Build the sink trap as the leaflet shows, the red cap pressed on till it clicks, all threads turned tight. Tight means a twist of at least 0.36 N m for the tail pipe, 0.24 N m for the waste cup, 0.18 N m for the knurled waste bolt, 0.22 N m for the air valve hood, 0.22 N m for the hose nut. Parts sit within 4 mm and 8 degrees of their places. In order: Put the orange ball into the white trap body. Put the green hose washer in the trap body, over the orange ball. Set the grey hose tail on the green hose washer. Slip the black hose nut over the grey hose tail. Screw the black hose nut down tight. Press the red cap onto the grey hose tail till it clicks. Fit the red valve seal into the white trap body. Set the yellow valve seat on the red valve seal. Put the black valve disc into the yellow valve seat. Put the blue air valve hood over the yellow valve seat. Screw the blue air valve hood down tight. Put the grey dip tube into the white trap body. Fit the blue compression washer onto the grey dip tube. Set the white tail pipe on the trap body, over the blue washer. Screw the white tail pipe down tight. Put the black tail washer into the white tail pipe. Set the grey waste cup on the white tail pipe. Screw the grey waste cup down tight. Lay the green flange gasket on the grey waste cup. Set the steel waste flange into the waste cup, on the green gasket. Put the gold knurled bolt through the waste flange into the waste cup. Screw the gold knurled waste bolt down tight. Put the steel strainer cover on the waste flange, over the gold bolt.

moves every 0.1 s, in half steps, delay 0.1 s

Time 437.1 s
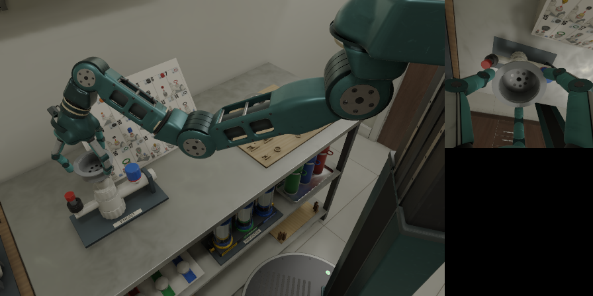C542 R412638391501600500595498531095t500445652i549528652m452528652e484615385

R500502500501510503500i496498501
Ri495497500m503498500
hold
R498492499i495497500
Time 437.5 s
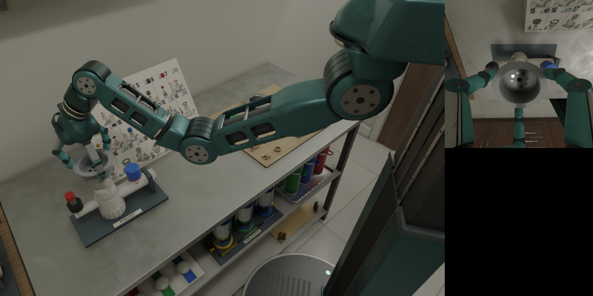C542 R412638391500600501599500516095t500445653i549528653m452528653e484616384

R499480497498498499500i494497500m504498500
R499480497498462499500
R500488500500414500500i494496500
R501498503500388500500m500500499
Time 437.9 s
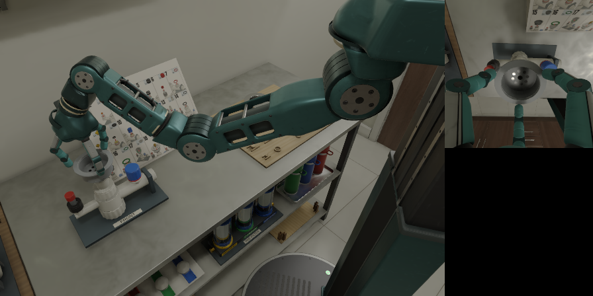C542 R412636390501600500596499526089t500447653i545526653m455526653e483614385

R499500502497382501500i501501500m498501500
R497500501497388501500i503502500m498501500
R497500501498396499500t500499499
R501504498500418500500
